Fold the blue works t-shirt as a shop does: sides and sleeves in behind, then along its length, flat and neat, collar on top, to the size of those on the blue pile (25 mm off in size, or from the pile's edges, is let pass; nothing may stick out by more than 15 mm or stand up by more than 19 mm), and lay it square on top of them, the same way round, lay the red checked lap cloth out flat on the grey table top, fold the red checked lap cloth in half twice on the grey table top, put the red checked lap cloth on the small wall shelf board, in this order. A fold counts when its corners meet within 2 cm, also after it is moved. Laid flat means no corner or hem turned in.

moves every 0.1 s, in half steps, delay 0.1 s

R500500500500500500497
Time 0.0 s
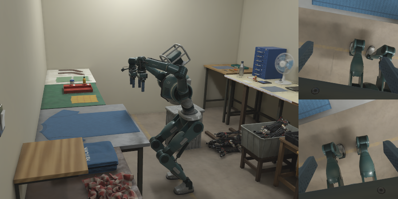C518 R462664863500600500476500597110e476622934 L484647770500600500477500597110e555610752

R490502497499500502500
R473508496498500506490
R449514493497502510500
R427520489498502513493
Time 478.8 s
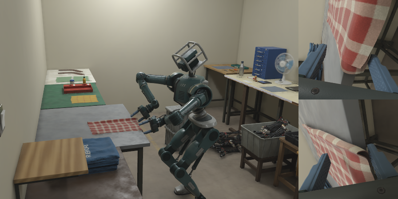C518 R468716787420555474552584517062e481645856 L484718741408527471526596508069e544673689

R502498501500500503497 L497494498
R503498500500500500494 L502496501499500502495
L508494503
R502498501500500500497 L510494503500500500489
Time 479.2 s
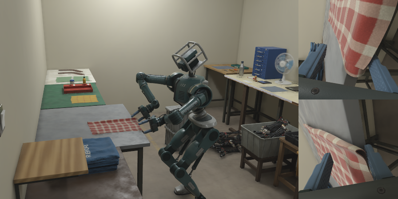C518 R468715787420554474551584517053e481645856 L484717741408527470525596508069e544672689

R502498501 L513492502
R502496501500500500497 L512492504500500500483
L509492504
R500498500 L506492502500500500482
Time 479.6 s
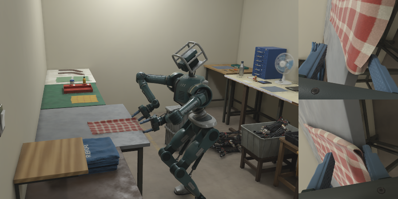C518 R469715788420554474551584517047e481645856 L486715741408527470526596508063e544672689

R502498501 L503492500
R503496500500500500495 L498492499500500500496
L496494499
R500498500 L496496499
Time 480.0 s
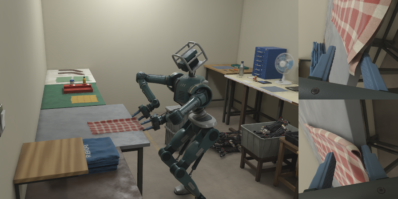C518 R469714788420554474551584517042e481644856 L487714741408527470525596508042e544672689

hold
hold
hold
R503502500500500500494 L500502500500500500494
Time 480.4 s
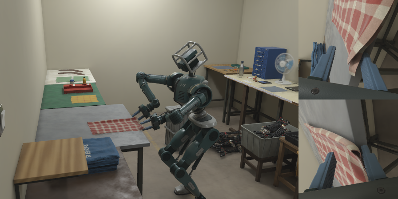C518 R469714788420554474551584517042e481644856 L486713741408527470526596508042e544671689

R504504501500500500488 L500504500500500500488
R504506501 L502506501
R503506502500500500494 L502506501500500500494
R503504502 L502506501
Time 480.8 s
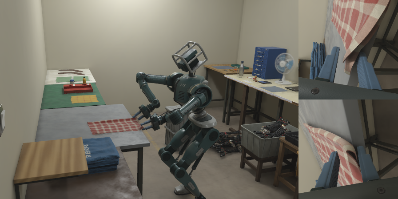C518 R470715788420554474551584517027e481645856 L486714741408527470525596508026e544672689

R504504501500500500494 L502506501500500500494
R504506501 L503506500
R503506502500500500494 L503506500500500500494
R503504502 L502506501
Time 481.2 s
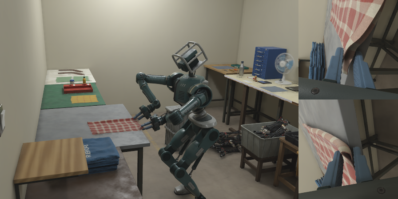C518 R471716788420554474551584517014e481646855 L487715741408527470526596508014e544673689

R504504501500500500496 L502504501500500500496
R504506501 L502504501
R504506501500500500495 L500506500500500500495
L500504500
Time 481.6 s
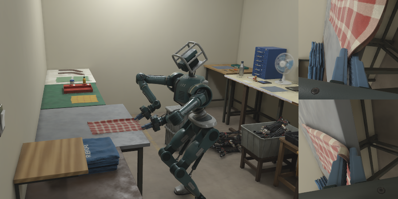C518 R471717788420553474551585517006e481647855 L487716742408527470526596508003e544673689

R506510502 L500504500
R503512502
L500502500
hold
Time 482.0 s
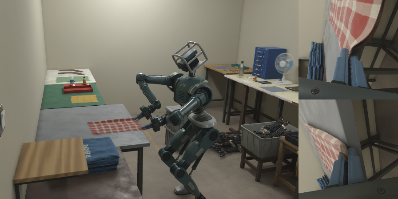C518 R471716788419552474550585516003e481647855 L487717742408527470525596508003e544674689

hold
R503504502504500491500 L500494500502500494500
R503494502506500487500 L498486499504500488500e499476492
R499484502507500483500 L496478499504500483500
R494474501506500482500e507458517 L494474498507500480500
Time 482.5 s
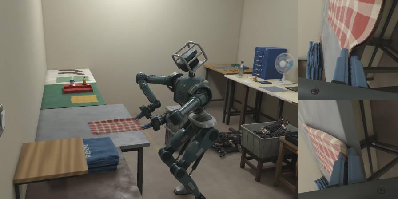C518 R472716789421556475553583518003e481645856 L487716742410531470529595510003e544672689

R491474499504500483500e507460517 L492476497507500476500
R490478497506500485500 L488480496507500476500
R487482498506500485500 L488480496507500476500
R488480496505500486500 L491480496507500476500
